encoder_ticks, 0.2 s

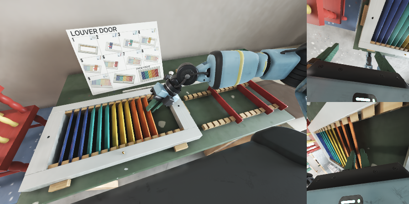R joints 128 48 -109 115 -67 41 53, 464 -84 885, 0 64 -77, 1 -77 -64, 16. L joints 147 79 -89 131 113 -107 55, 341 352 1028, 0 0 -100, 0 -100 0, 110. Torso joints 363. Base. Camera 203 -21 1258, 61 -18 -77, -28 -96 0
3507,2589,810,3352,1286,2515,2649,16,3725,2951,1034,3539,3329,830,2676,110,363,0,0,2048

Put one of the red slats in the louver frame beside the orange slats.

3547,2647,818,3363,1323,2587,2618,16,3726,2951,1034,3539,3330,829,2676,110,363,0,0,2048
